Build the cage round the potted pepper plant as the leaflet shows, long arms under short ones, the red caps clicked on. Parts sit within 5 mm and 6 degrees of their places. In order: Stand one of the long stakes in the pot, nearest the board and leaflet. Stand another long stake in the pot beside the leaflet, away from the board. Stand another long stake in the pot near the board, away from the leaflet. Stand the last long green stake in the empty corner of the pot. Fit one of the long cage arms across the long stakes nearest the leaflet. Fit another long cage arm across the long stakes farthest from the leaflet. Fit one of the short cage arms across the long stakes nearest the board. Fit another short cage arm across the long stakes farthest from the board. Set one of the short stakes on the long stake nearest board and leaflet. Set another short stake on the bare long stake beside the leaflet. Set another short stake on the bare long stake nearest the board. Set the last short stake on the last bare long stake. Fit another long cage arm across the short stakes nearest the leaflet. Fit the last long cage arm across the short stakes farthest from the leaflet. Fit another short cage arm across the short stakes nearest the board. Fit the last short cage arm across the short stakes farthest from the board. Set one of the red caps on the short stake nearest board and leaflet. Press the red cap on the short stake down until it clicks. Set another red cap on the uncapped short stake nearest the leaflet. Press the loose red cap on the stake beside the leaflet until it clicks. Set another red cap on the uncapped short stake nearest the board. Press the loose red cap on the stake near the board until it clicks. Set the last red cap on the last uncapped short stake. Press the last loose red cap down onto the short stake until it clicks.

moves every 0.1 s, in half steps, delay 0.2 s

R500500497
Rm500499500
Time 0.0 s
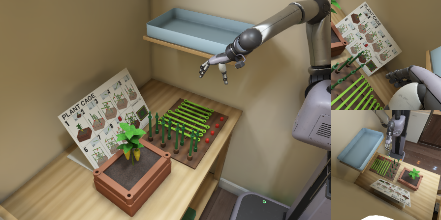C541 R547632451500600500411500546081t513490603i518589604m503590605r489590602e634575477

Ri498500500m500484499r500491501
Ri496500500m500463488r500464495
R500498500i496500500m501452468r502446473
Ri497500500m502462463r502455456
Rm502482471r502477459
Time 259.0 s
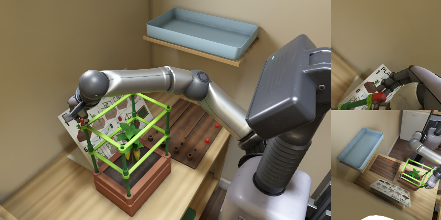C541 R439630387501600503426498567017t512522605i520552605m505553606r491536547e524605400

Rr500499504
Rt500501500r500499504
hold
R500498497r500500502
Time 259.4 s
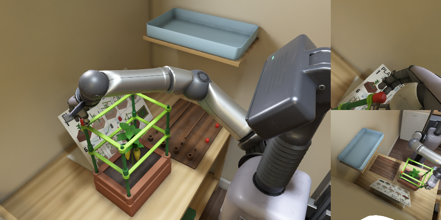C541 R439630387501600503426498567025t512520605i520557605m505558606r491534553e524605400

R500488497
R500478497
R503468497
R506466498
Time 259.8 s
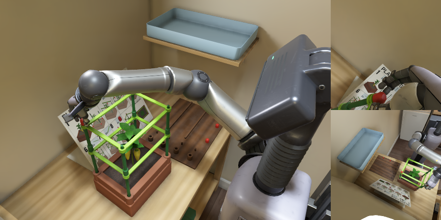C541 R439630387501600503426498567024t512521605i520557605m505558606r491534555e524605400

R504474499
hold
hold
hold
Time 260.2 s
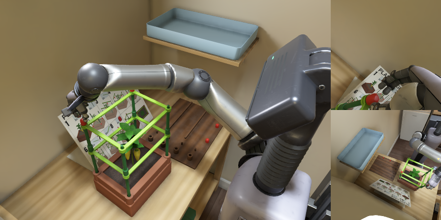C541 R439624387501600503426498567024t512521605i520557605m505558606r491534555e524603398

Rt500505500i500496500m500495500
Rt500506500m500494500
Ri500496500
Rt500506499i500495500m500494499
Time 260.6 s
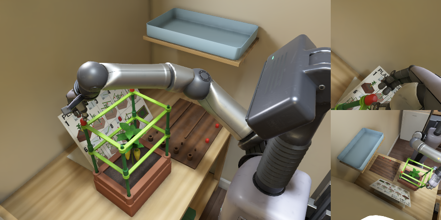C541 R439624387501600503426498567018t512524605i520555605m505554606r491534555e524603398

Rt500505500m500494500
Rt500505500i500495500m500495500
Rt500501500i500498500m500499500
Rt501512496i499493498m500494497r500500499
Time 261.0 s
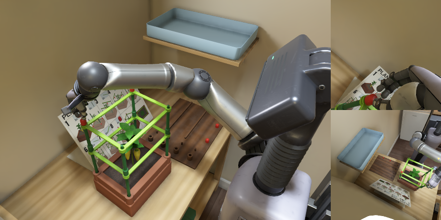C541 R439624387501600503426498567008t512529604i520551605m505549605r491534555e524603398

R502500496t500501500i500498500m500499500r500500501
R502506496t501510497i499495499m499494498r500500499e497510505
R502514499t502516492i498493497m499492496r500500497
R500520500t500497501i500501501m500502501r500500501
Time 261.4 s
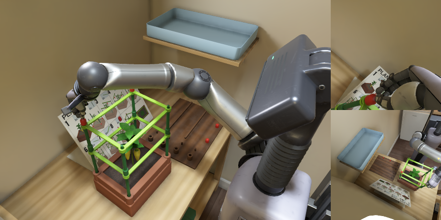C541 R439624387501600504426498567000t513535603i520546605m505545605r491534555e524603398

R500522500r500500501
R500524500t499492503i501501501
R498534501t499492503
R497540503t499491503
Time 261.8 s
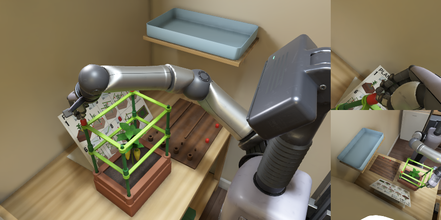C541 R440626387500600504426497567000t514538602i520547606m505545604r491534555e524604399

R495544504t498489503m500502501
R494546502t498487503m500502501
R493542503t498486504
R491526502t498484505m501502502
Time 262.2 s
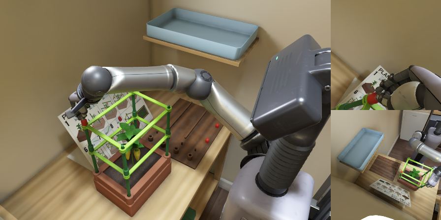C541 R440626387498600504426496567000t514539602i520547606m505546604r491534555e524604400

R493508501t499494502i499497498m500500501
R493488498t500504498i498493497m500496498r500500498
R496474498t501512494i498490496m499492496
R499470498t501511495i498492497m499494497r500500497
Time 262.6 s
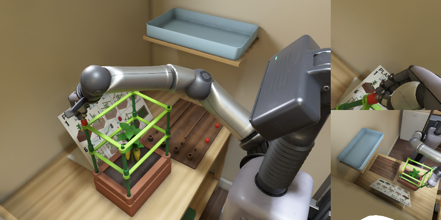C541 R440626387500600503426498567000t513538602i520545605m505545604r491534555e524604399

Rt502512495i498492497m500494498
Rt500492503i500503501m501504502r500500502
R500496497
hold
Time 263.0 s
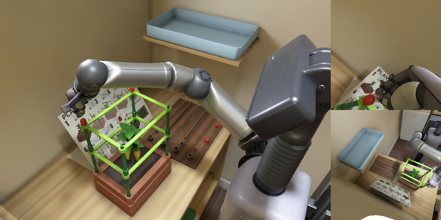C541 R439623387501600503426498567000t513539602i519545605m505543604r492534553e524602397

hold
R507478502t499490501i500509500m500509501e499498498
R515458509t500486500i500513500m500513500
R533450528t500488500m500512500
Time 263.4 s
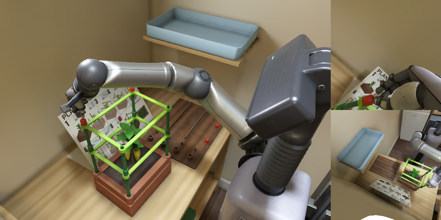C541 R439622387501600503426498567002t513532604i520547605m506547605r491534555e524602397

R555456546
R578474568e565494576
R592490585e581506594
R600504594e591518599
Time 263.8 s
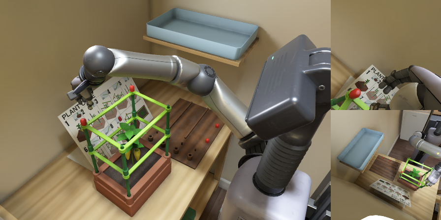C541 R445615392501600504426498567027t513520604i520559605m506559605r491534555e527600399

R602512597e597522591
R602516597e601528583
R602518595e603534573
R602522595e604540565
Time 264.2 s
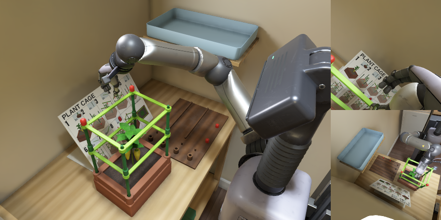C541 R464616410500600504426498567028t513519604i520560605m506560605r491534555e546603418

R601528593
R601538590
R599546587499500498500
R598556580
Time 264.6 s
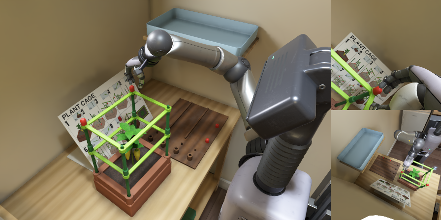C541 R479620424500600504426498567028t513519604i520560605m506560605r491534555e559608426

R595568572
R592582562
R587594553498500501500
R581604545
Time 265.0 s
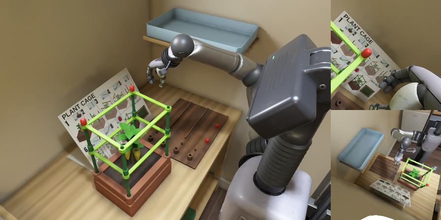C541 R496630438501600503426499567028t513519604i520560605m506560605r491534555e578617432

R577610538
R576614534
R576612531
R579610534
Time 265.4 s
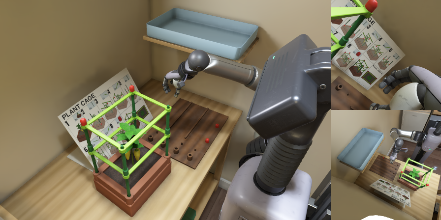C541 R511650446500600502426498567028t513519604i520560605m506560605r491534555e600631430

R584606537
R590598541499500498500e585540446
R595592547e583530440
R600582553
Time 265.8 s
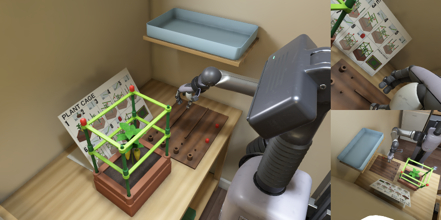C541 R525668453500600502426499567028t513519604i520560605m506560605r491534555e615640422

R603574558500502500500
R606568561
R607566562498500501500
R604568562
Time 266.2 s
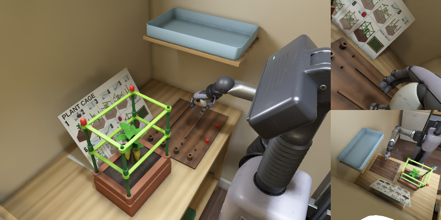C541 R543682462500600501426499568028t513519604i520560605m506560605r491534555e627644412

R602574562
R591584555
R579592547
R558594533
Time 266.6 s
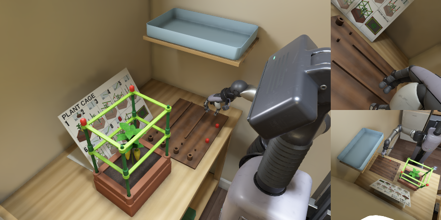C541 R560694472499600500426499567028t513519604i520560605m506560605r491534555e632646406

R538586521
R518560509
R505530503
R500508500
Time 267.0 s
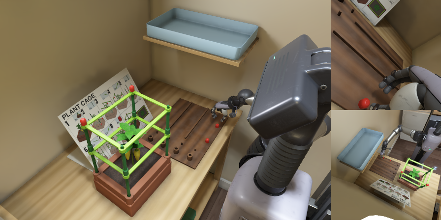C541 R568708477499600500426499567028t513519604i520560605m506560605r491534555e632647405

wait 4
R496498498
R494500499
hold
hold
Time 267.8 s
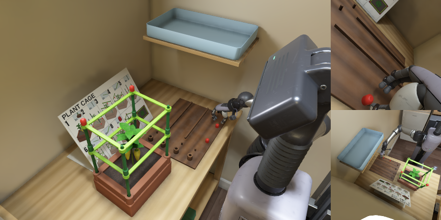C541 R568710477500600501426499567028t513519604i520560605m506560605r491534555e631648406

hold
hold
R499514498499500498500
R499532498e490508510
R499542498e490508510
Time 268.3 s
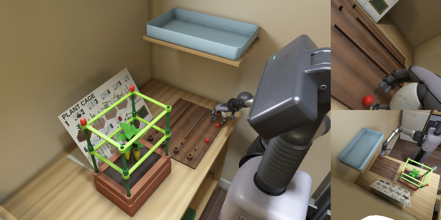C541 R568710477500600501426499567028t513519604i520560605m506560605r491534555e631648406

R499540498e490506510
R499528498500502500500e492504509
R499518498e495506504
Re497504503
